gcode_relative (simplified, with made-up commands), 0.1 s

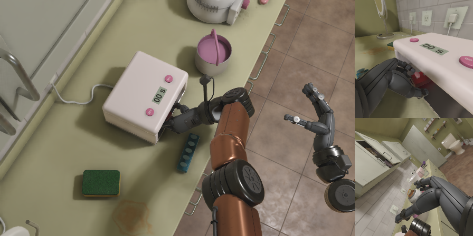R 489 -76 1133, 75 64 16, 66 -75 -8, 81, tips 13 -10 103, 18 89 104, 3 90 105, -11 90 102. L 620 189 873, 59 43 -68, 60 -80 1, 36, tips 13 -6 105, 12 -72 105, 5 -37 62, -8 -34 55. Camera 184 298 1934, 36 -12 -92, -20 -98 5

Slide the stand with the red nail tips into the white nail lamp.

T2 G91 G1 X-6.2 Y-4.0 Z2.4 A0.0 B0.0 C0.0 S35.7
